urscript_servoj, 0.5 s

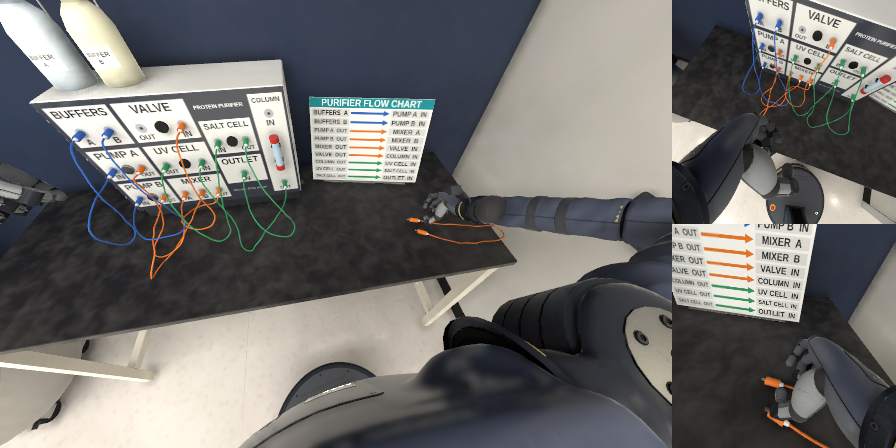R joints 100 92 -138 101 -153 10 -73, 470 -485 51, 29 44 -85, 84 -55 0, 21, tips 16 22 107, 17 72 107, 6 43 74, -10 40 66, -21 39 59. L joints 79 62 -42 111 97 -103 92, 459 237 399, -19 -64 -74, -77 -37 52, 21, tips 17 -22 107, 17 -72 108, 6 -44 74, -10 -40 66, -21 -39 59. Torso joints 734. Base. Head -22 52. Camera 120 -28 619, 58 -23 -78, -37 -93 0
servoj([1.7400, 1.5988, -2.4112, 1.7567, -2.6676, 0.1672, -1.2780]) # right
rq_move(199) # right
set_thumb([0.016, 0.022, 0.107]) # right
set_index([0.017, 0.072, 0.107]) # right
set_middle([0.006, 0.043, 0.074]) # right
set_ring([-0.010, 0.040, 0.066]) # right
set_little([-0.021, 0.039, 0.059]) # right
servoj([1.3858, 1.0735, -0.7286, 1.9400, 1.6918, -1.7998, 1.6130]) # left
rq_move(199) # left
set_thumb([0.017, -0.022, 0.107]) # left
set_index([0.017, -0.072, 0.108]) # left
set_middle([0.006, -0.044, 0.074]) # left
set_ring([-0.010, -0.040, 0.066]) # left
set_little([-0.021, -0.039, 0.059]) # left
set_torso([0.734])
set_base([0.000, 0.000, 0.0000])
set_head([-0.3835, 0.8989])

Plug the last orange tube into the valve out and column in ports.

servoj([1.7281, 1.5639, -2.4234, 1.7239, -2.7857, 0.1466, -1.1363]) # right
rq_move(198) # right
set_thumb([0.017, 0.021, 0.107]) # right
set_index([0.016, 0.073, 0.107]) # right
set_middle([0.006, 0.043, 0.075]) # right
set_ring([-0.010, 0.041, 0.066]) # right
servoj([1.4316, 1.0482, -0.7251, 1.9093, 1.7050, -1.8414, 1.6214]) # left
rq_move(198) # left
set_thumb([0.017, -0.021, 0.107]) # left
set_middle([0.006, -0.044, 0.075]) # left
set_little([-0.020, -0.039, 0.059]) # left
set_torso([0.717])
set_base([0.000, 0.000, -0.0002])
